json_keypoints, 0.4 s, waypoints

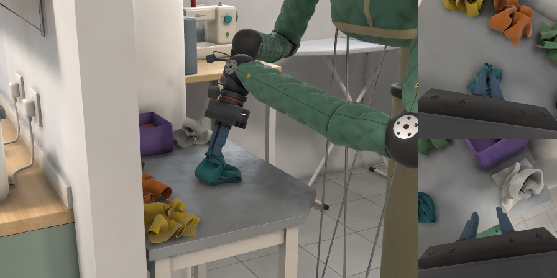R 424 -276 118, 36 -9 -93, -25 -97 0, 40. L 563 -36 88, 42 10 -90, 24 -97 0, 7. Base. Camera 1180 1256 560, -40 -87 -30, -90 43 -2
{"right": {"points": [380.5, -265.1, 229.3, 431.4, -247.3, 117.9, 416.6, -305.3, 118.0]}, "left": {"points": [512.4, -48.6, 195.6, 566.4, -49.1, 87.6, 559.9, -22.9, 87.6]}, "base": [0.0, 0.0, 0.000]}

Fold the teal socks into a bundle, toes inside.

{"right": {"points": [377.8, -266.8, 227.9, 428.8, -249.4, 116.6, 414.0, -307.4, 116.8]}, "left": {"points": [453.9, -59.2, 167.5, 527.4, -60.8, 71.7, 522.7, -33.2, 71.6]}}
